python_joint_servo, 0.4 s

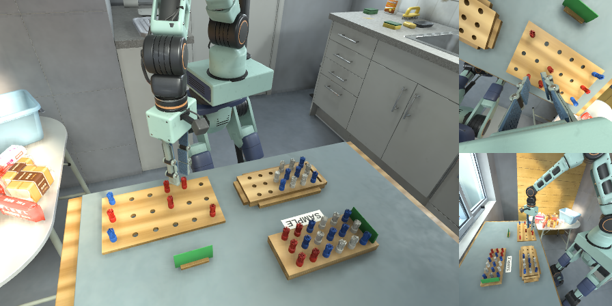R joints 61 31 17 103 -11 47 -68, 361 -359 104, 0 0 -100, 50 -87 0, 30. Torso joints 349. Base. Camera 828 -549 563, -63 46 -63, 56 83 4
arm.servo_j([1.056, 0.540, 0.294, 1.801, -0.198, 0.829, -1.191])
arm.gripper.move(0.030)
torso.move(0.349)
base.move(0.000, 0.000, 0.000)

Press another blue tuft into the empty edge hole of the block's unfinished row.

arm.servo_j([1.202, 0.645, 0.295, 1.612, -0.222, 0.912, -1.349])
